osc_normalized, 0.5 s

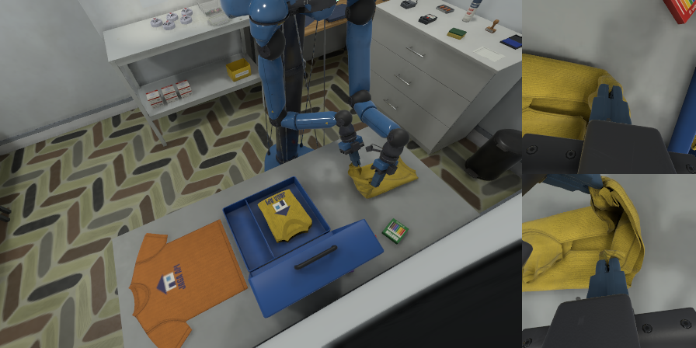R 483 -10 897, 59 7 -80, -9 -99 -15, 3. L 608 -12 893, 21 -32 -92, -8 -95 31, 3. Base. Camera 874 -653 1823, -51 21 -83, 48 87 -8

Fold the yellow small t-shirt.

[0.046, 0.296, 0.276, 0.104, 0.007, 0.005, 0.99, 0.047, 0.306, 0.269, -0.233, 0.033, -0.001, 1.00, 0.000, 0.000, 0.000]
